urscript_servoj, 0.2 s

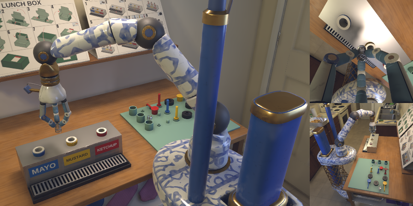R joints -32 36 30 76 -18 73 138, 393 414 220, 0 0 -100, 25 -97 0, 17, tips 0 -16 147, 15 9 146, -14 8 147. Torso joints 577. Base. Camera -550 630 790, 73 -49 -47, -54 -84 2
servoj([-0.5668, 0.6222, 0.5233, 1.3235, -0.3088, 1.2753, 2.4126])
rq_move(225)
set_thumb([0.000, -0.016, 0.147])
set_index([0.015, 0.009, 0.146])
set_middle([-0.014, 0.008, 0.147])
set_torso([0.577])
set_base([0.000, 0.000, 0.0000])

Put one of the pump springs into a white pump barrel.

servoj([-0.6726, 0.7335, 0.5029, 1.1529, -0.3309, 1.3273, 2.4560])
rq_move(252)
set_thumb([0.000, -0.006, 0.142])
set_index([0.004, 0.003, 0.141])
set_middle([-0.003, 0.001, 0.141])
